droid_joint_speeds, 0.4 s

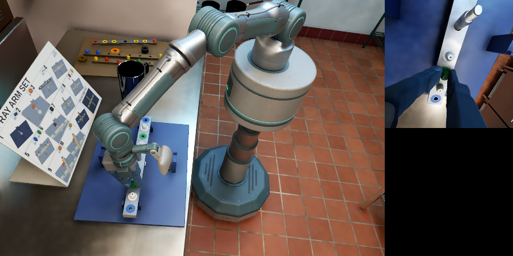R joints -53 70 50 9 68 -48, 429 591 969, -19 -2 -98, -97 -12 19, 16. Torso joints 342. Base. Camera 266 1017 1777, 2 -65 -76, -98 -15 10

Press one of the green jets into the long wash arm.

[0.00, 0.01, 0.00, 0.00, -0.01, 0.00, 0.93, 0.000, 0.000, 0.000, 0.000]
